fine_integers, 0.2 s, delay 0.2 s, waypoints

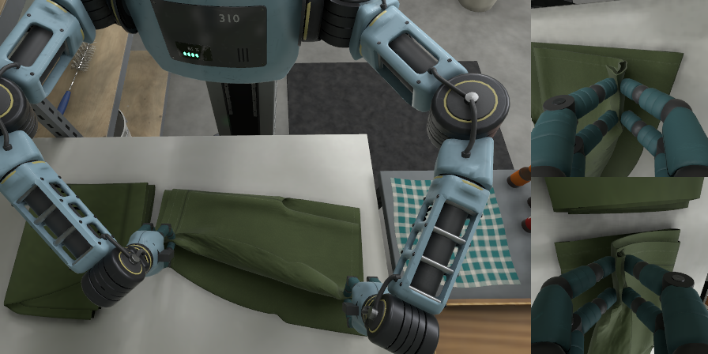R 448 -95 66, -46 -3 -89, -88 -6 46, 2, tips 18 -9 130, 19 8 132, -19 8 132, -19 -9 131. L 528 316 98, -24 -2 -97, 97 6 -24, 0, tips 18 7 132, 19 -9 132, -19 -8 132, -19 9 131. Base. Camera 598 148 790, -41 -5 -91, -10 99 0
44814,-9507,6580,20138,-18800,-4672,162,1808,-938,13014,1857,844,13233,-1857,773,13197,-1857,-897,13126,52783,31610,9778,-20345,-21602,2612,0,1826,716,13153,1857,-863,13167,-1857,-810,13223,-1857,870,13147,0,0,0

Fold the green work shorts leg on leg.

45450,-9577,5628,20258,-18780,-4546,0,1833,1895,11243,1857,-3450,9636,-1857,-3311,9730,-1857,3176,9806,53734,31573,7682,-20400,-21626,2534,0,1907,-2419,11082,1857,3381,9694,-1857,3440,9652,-1857,-3261,9786,14,-2,-1
